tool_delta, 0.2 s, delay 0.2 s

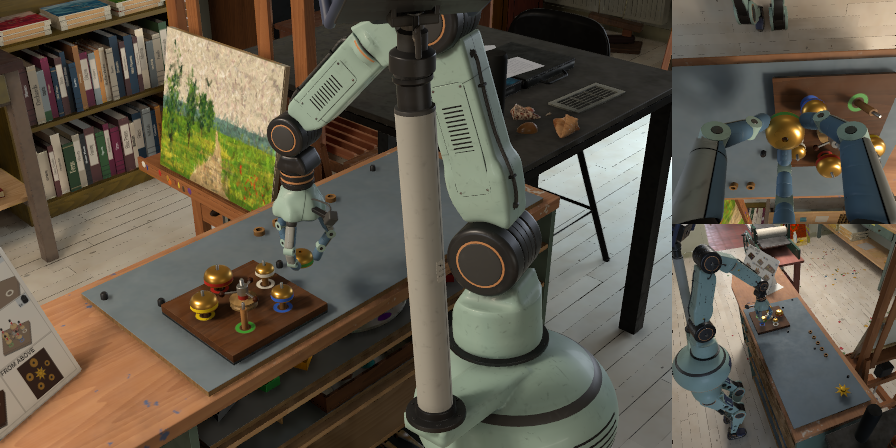R -92 849 1393, -1 100 0, -98 0 -19, 40, tips 0 -26 146, 24 14 146, -26 15 146. Base. Camera 1877, -2 49 87, 100 3 0

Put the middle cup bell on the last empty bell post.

R500500500500500500486t500508497i490494496m512493495 B501564500
